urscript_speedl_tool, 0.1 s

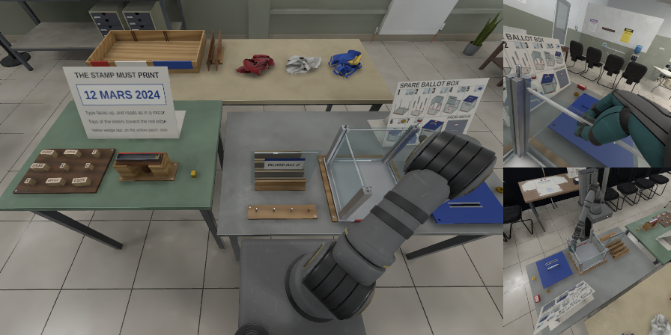R 629 606 443, 6 86 50, 99 -12 9, 0, tips 14 34 104, 17 45 106, 4 44 105. Base. Head 0 56. Camera 819, 0 83 56, 100 0 0

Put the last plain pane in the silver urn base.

speedl(in_tool([0.000, 0.000, 0.000, 0.00, 0.00, 0.00]), a=5)
rq_move(253)
set_thumb([0.001, -0.066, 0.020])
set_index([0.002, 0.041, 0.010])
set_middle([-0.001, 0.033, 0.010])
set_base([0.000, 0.000, 0.00])
set_head([0.00, 0.00])
